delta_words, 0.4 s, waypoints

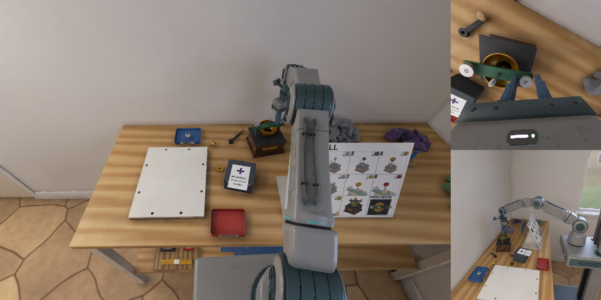R 254 642 745, 0 100 0, 87 0 49, 37. Base. Head -3 49. Camera 800, 0 75 66, 100 0 0

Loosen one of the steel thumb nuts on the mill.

R near 1 ccw 1 close 37 B500500500
